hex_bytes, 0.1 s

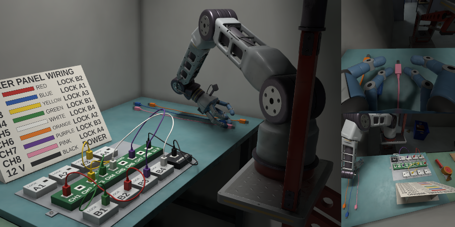R 241 511 1471, 74 50 -44, -51 0 -86, 46, tips 18 -30 130, 18 32 130, -18 20 146, -18 -19 147. Base. Camera 533, 0 31 95, 100 -1 0

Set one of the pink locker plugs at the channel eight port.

7FF802809800800800A22800800800800800800800800800800800800800800800
